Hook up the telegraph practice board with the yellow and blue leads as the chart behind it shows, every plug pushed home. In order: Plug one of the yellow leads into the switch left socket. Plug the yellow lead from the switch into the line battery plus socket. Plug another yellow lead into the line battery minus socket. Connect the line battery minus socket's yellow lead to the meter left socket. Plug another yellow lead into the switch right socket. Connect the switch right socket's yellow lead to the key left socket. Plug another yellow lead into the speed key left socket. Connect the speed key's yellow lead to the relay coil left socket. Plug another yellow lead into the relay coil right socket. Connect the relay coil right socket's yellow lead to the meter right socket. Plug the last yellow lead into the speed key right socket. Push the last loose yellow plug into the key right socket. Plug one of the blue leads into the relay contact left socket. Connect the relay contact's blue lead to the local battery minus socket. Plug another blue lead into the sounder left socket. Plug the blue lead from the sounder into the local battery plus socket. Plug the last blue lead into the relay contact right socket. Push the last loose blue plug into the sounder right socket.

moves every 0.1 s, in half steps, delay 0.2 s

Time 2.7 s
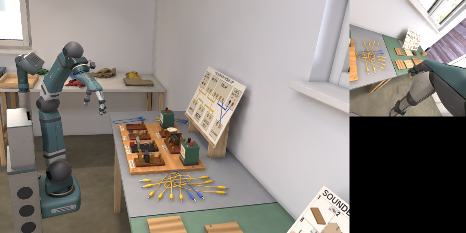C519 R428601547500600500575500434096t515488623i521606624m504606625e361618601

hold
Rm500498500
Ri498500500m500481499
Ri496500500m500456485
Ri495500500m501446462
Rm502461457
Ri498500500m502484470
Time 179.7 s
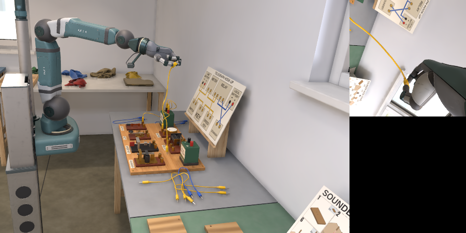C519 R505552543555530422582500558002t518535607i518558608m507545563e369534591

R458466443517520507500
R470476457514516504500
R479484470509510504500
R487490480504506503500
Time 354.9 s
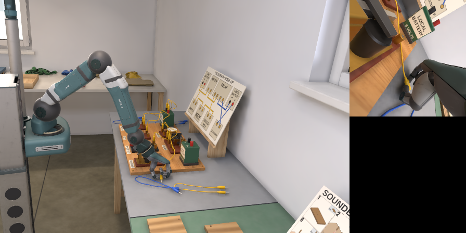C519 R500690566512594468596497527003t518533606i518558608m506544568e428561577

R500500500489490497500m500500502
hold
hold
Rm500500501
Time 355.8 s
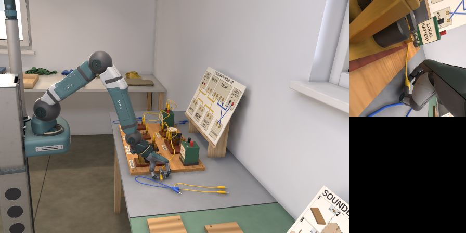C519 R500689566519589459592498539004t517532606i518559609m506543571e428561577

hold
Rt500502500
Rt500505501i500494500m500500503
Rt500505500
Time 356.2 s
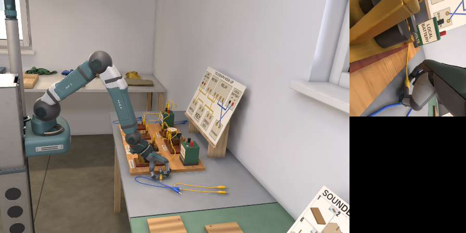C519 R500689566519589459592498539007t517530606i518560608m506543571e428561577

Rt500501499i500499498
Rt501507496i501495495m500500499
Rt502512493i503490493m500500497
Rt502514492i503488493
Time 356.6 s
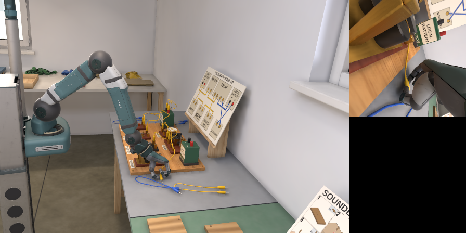C519 R500689566519589459592498539003t517533607i518558608m506543574e428561577

Rm500500497
Rt502515492i502486493m500500497
Rm500500497
Rm500500497
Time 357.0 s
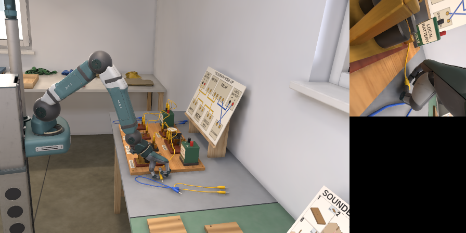C519 R500689566519589459592498539002t518534606i519557607m507543570e428561577

hold
R501498502t502518488i504485490m500500497
R501494502t502519488i504484490m500500497
R500490500t502521487i504483489
R500482500m500501498
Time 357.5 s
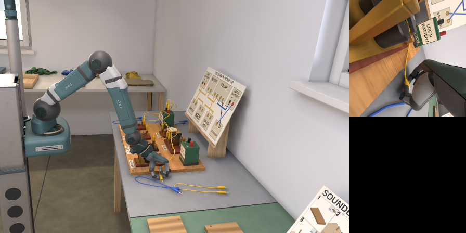C519 R500689566519589459592498539001t518534607i518557608m507543566e428561577

R500474500
R500464500m500501499
R500462500
R500468500
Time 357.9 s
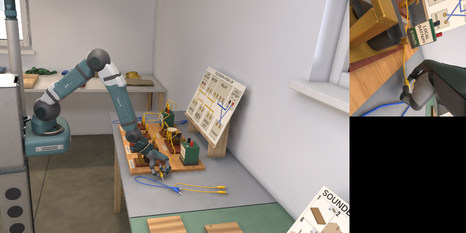C519 R500685566520589459592498539002t518534607i518557608m507544563e425559578

R500476500
R500488500
R500496500
hold
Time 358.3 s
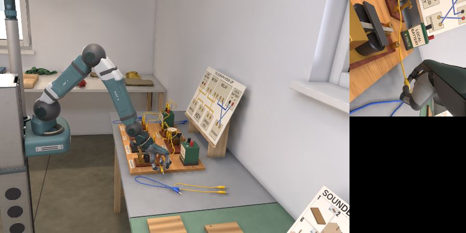C519 R500679566519589459592498539002t518534607i518557608m507545563e421554578

hold
hold
R500484512500498500500
R498464526500494500500
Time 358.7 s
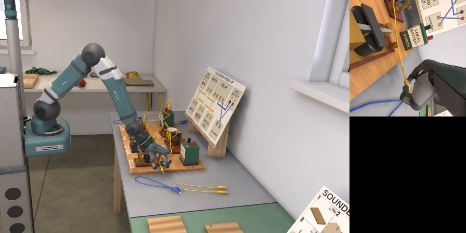C519 R500678566519589459592498539002t518534607i518557608m507545563e420554578

R499444544502494499500
R499430557506494499500
R500422571512498498500
R498418581519502497500
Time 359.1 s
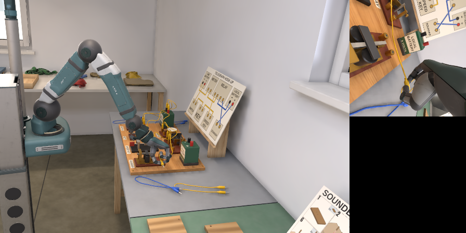C519 R500671571521589461591497542002t518534607i518557608m507545563e415550581

R498420588523504496500
R500424591525506496500
R502430595528508496500
R501436598530508497500
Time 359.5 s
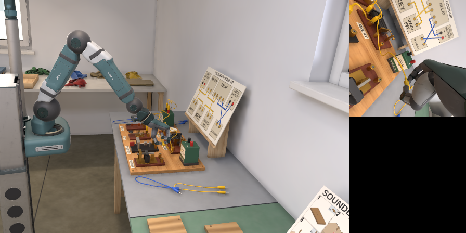C519 R500654588523593472591490541002t518534607i518557608m507545563e402542586

R500442600533508498500
R499450603534510500500t503521485i504483490
R499458603538510502500
R499466603538512502500
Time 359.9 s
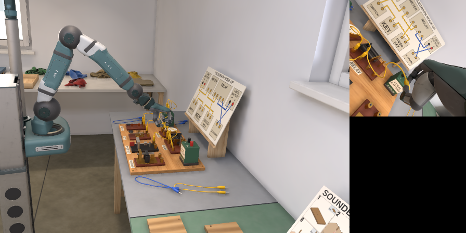C519 R500639609524597492593479532002t518534607i518557608m507545563e394539590

R499476603539512504500
R497486604540512506500
R499496603542512507500
R499506603542514507500t502519487
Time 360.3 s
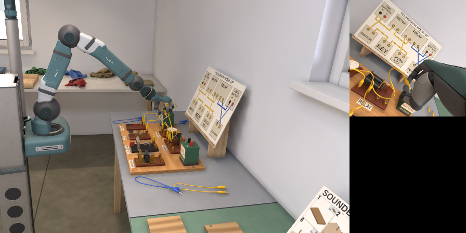C519 R500632632522596517595475517001t518535607i518557608m507545563e392539593

R498520601541512509500
R498534597540512510500
R499552590538512511500
R499566585538512511500
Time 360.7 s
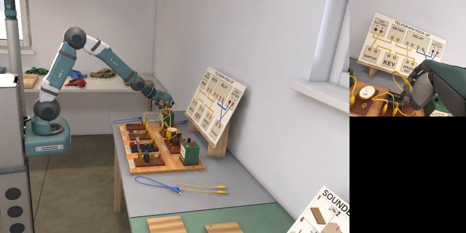C519 R500633655520588543598478499000t518536606i518557608m507545563e397541600

R498582576534510511500
R499594564528508510500
R499592548517504507500
R499580532508500502500
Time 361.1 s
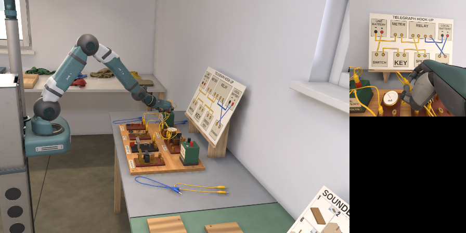C519 R499646674517575564598489486000t518536606i518557608m507545563e409550610

R499560519
R499540510500498500500t502519489i504481487
R500524504
R499514503
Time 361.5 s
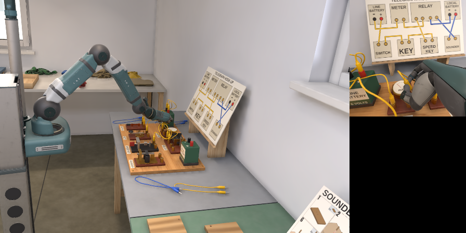C519 R499664682516570570599494484000t518536606i518557608m507545563e418561619

R501508502
R500504500
hold
hold
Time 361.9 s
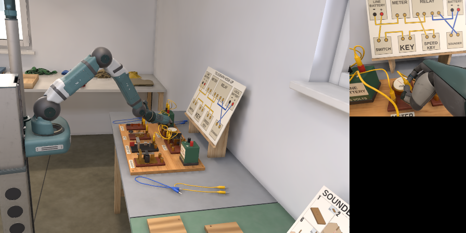C519 R499667683515570570599494485000t517536606i519556608m507545563e420563620

hold
hold
R500502504518510504500
R499504507534518509500
R500504504529514507500
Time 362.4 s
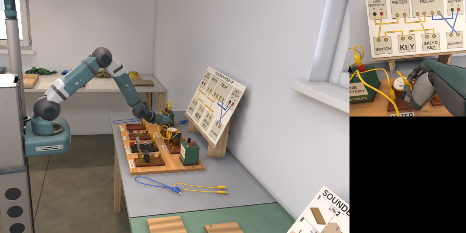C519 R499668683515570570599494485000t517536606i519556608m507545563e420563620

R499502503515508503500
R500500500
hold
R500500500
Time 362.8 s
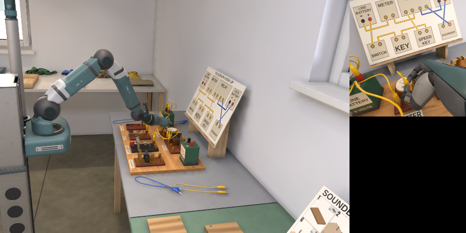C519 R499668685520556580597502475000t517536606i519556608m507545563e421566622

hold
hold
hold
hold
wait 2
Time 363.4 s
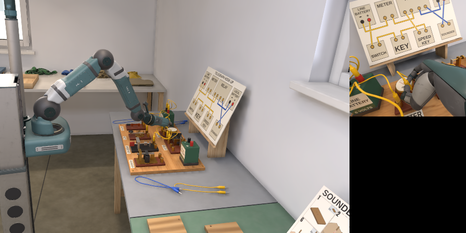C519 R499668685520556580597502475000t516536606i519556608m507545563e421566622

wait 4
R501506502502500499500
R502510504
R502512504
R501510502
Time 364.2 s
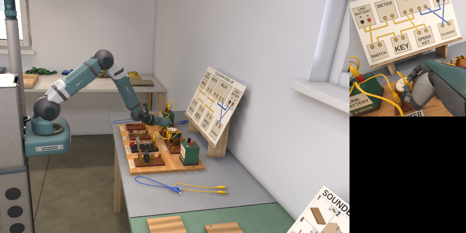C519 R500668685520556581597502475000t516536606i519556608m507545563e422566622

R500508500
R500506500
R498506501
R499508503
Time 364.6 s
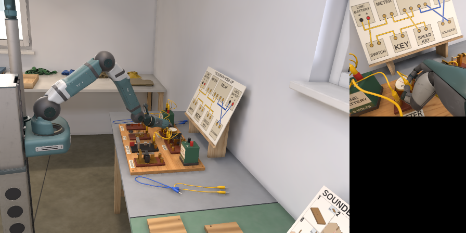C519 R500670685520556581597502475000t516536606i519556608m507545563e423568623

hold
R499504503
hold
hold
